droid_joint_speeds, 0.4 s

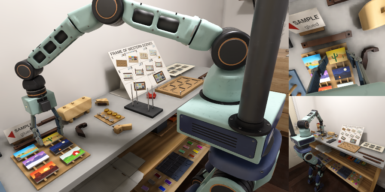R joints -29 65 10 60 -11 55 38, 571 362 34, 1 1 -100, 2 -100 -1, 71. Torso joints 384. Base. Camera -164 573 477, 62 -66 -41, -75 -66 -6

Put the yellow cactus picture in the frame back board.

[0.03, -0.10, 0.01, 0.06, 0.01, 0.03, -0.02, 0.54, 0.000, 0.000, 0.000, 0.000]
